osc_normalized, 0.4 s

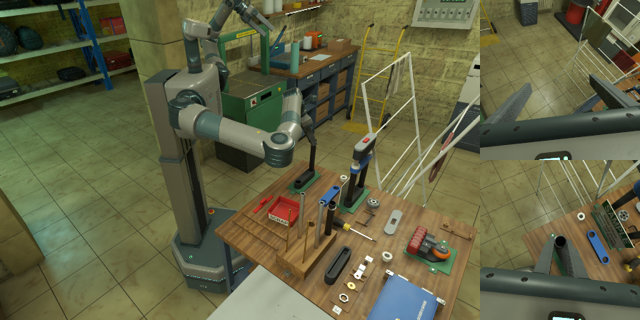R 591 2 1029, 38 18 -91, 43 -90 0, 24. L 301 529 1427, 74 14 -66, 46 -82 34, 128. Base. Camera 566 -1174 1709, -23 80 -56, 97 23 -7

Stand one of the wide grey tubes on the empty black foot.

[-0.002, 0.000, -0.003, -0.004, 0.000, -0.001, 0.45, 0.000, 0.000, 0.000, 0.000, 0.000, 0.000, -1.00, 0.000, 0.000, 0.000]
